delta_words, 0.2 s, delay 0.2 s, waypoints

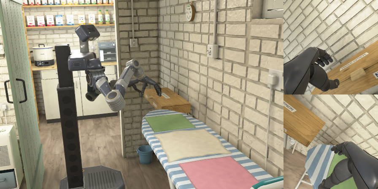R 42 473 1718, 0 100 0, 97 0 23, 96, tips 15 -12 123, 21 106 124, 4 106 125, -13 107 122, -28 104 102. L -1 526 2116, 75 64 19, -62 77 -15, 52, tips 15 -13 124, 21 -80 125, 4 -81 125, -12 -81 122, -28 -83 109. Base. Camera 651, -1 26 96, 100 3 0

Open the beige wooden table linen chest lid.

R away 1 tipaway 0 L left 7 down 14 near 17 tipaway 2 cw 1 tipright 8t500500500i500500500m500500500l500500500 B500500500
